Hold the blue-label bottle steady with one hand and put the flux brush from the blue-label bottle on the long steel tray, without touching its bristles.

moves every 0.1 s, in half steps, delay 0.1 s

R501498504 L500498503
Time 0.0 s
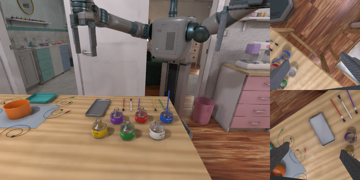C523 R441526422500600500574500433128e445478505 L588515366500600500575500433128e660443413

R501502504 L500502503
R500514503e505518493 L500512503e493514495
R500530503e505534493 L500528503e495530497
R500550503e503550495 L500548503e495546497
R500562503e502560496 L500560503e493556495
R501562504e502560496 L500560503e495558497
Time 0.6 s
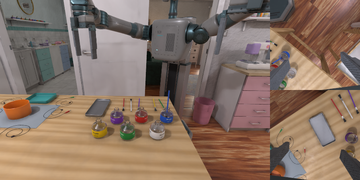C523 R442530421500600500574500433128e445482505 L588518366500600500575500433128e660446413

R501560504e502562496 L501558504e495560497
R501554504e503560495 L501556504e495558497
R500552503e505558493 L501554504e495556497
R500552503e505556493 L500550503e495554497
R500552503e505556493 L500550503e493554498
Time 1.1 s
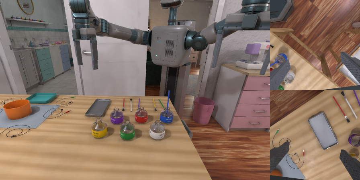C523 R442543422500600500574500433128e445495505 L588532366500600500574500433128e660460413

R500554503e503558495 L500552503e493556498
R501552504e505558496 L500552503e493556498
R501544504e506554495 L500544503e493554498
R501530504e508540494 L500530503e492540499
hold
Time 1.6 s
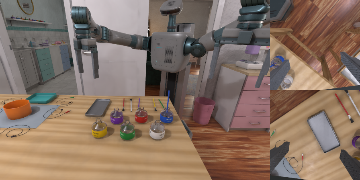C523 R442552422500600500574500433128e445504505 L588541366500600500575500433128e660469413

hold
hold
R500500503
hold
hold
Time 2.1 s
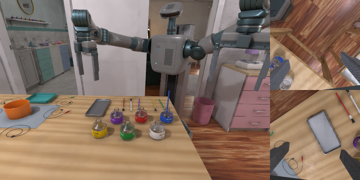C523 R442554422500600500574500433128e445506505 L588543366500600500575500433128e660471413

R503500503499500498476 L500500506498500501488
R525502502499506493500 L490506513498506504500
R550506500498512486474 L478514521495510510478
R585512495499520474500 L462524532493518516500
R611516492498526467476 L451534542490524522488
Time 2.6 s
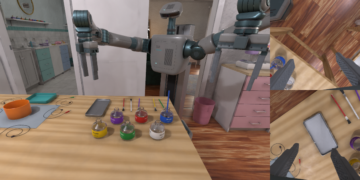C523 R446555421504600500572497431081e445507505 L586545368497600499572501431104e661472413

R626516490499530462500 L445540547490528525500
R630516489499530459477 L442544547489530528500
R628516490499532456500 L444544545489530528500
R624514488499532456500 L444544542488530529500
R621514488499532456500 L446542541488530529500
